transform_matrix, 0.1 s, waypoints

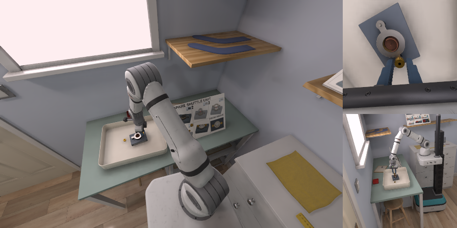R 536 219 72, 1 0 -100, 98 -21 1, 25. Base. Head -14 48. Camera 0 131 828, 65 -16 -74, -24 -97 0
matrix: 0.213 0.977 0.008 0.536 0.977 -0.213 -0.001 0.219 0.001 0.008 -1.000 0.072; gripper: 0.025
base: 0.000 0.000 0.000
head: -0.242 0.837

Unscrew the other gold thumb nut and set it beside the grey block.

matrix: 0.673 0.740 0.003 0.536 0.740 -0.673 0.007 0.220 0.007 -0.003 -1.000 0.073
head: -0.241 0.836
